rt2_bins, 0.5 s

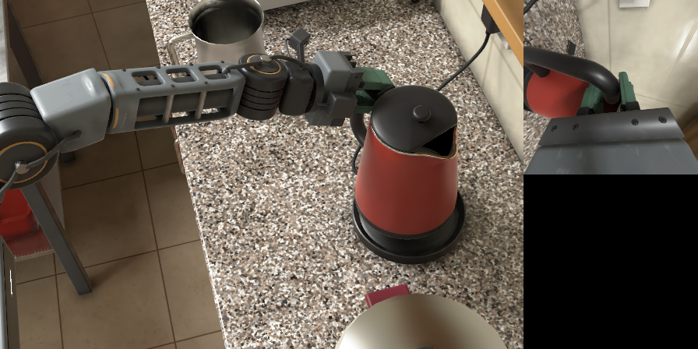R 790 154 235, 92 3 -38, 37 16 91, 27. Camera 509 -593 1121, 8 59 -80, 97 -23 -8

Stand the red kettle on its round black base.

0 138 130 112 127 128 131 254
